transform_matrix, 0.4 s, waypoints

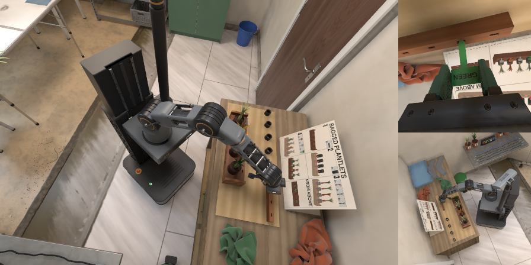R 690 191 110, 46 29 -84, -52 85 1, 45. Base. Camera 468 -260 965, -25 41 -88, 74 67 11
matrix: -0.717 -0.521 0.463 0.690 -0.431 0.854 0.292 0.191 -0.548 0.010 -0.837 0.110; gripper: 0.045
base: 0.000 0.000 0.000

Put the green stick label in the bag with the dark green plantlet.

matrix: -0.831 -0.131 0.541 0.688 -0.103 0.991 0.081 0.188 -0.547 0.011 -0.837 0.153; gripper: 0.036
